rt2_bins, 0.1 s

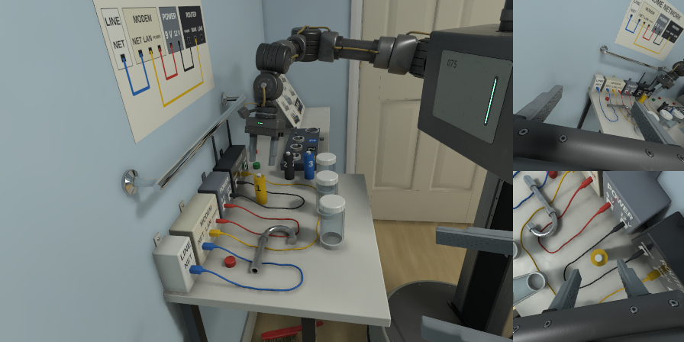R 602 -164 138, 21 26 -94, 77 -64 -1, 58. L 468 459 274, 79 -59 -14, -58 -81 12, 110. Camera 648 674 528, -3 -89 -45, -99 8 -10

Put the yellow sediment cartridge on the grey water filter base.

0 131 132 125 128 128 128 121 128 128 128 128 128 128 0
